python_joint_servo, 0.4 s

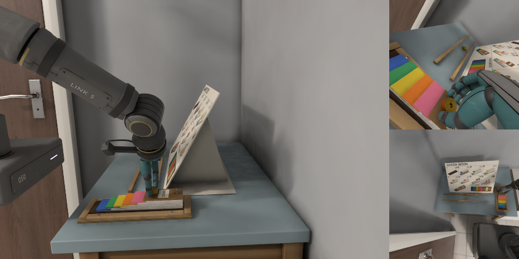R joints 59 61 54 100 -13 49 -98, 449 -14 834, 0 0 -100, 1 100 0, 26, tips 14 20 104, 20 60 105, 5 58 104. Torso joints 558. Base. Camera 533 -649 1101, 3 98 -20, 100 -4 -3
arm.servo_j([1.031, 1.060, 0.948, 1.741, -0.233, 0.861, -1.716])
arm.gripper.move(0.026)
arm.move_thumb(0.014, 0.020, 0.104)
arm.move_index(0.020, 0.060, 0.105)
arm.move_middle(0.005, 0.058, 0.104)
torso.move(0.558)
base.move(0.000, 0.000, 0.000)

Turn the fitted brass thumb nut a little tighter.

arm.servo_j([0.964, 1.111, 0.955, 1.629, -0.292, 1.042, -1.845])
arm.gripper.move(0.031)
arm.move_thumb(0.013, 0.018, 0.104)
arm.move_index(0.020, 0.060, 0.106)
arm.move_middle(0.005, 0.061, 0.105)
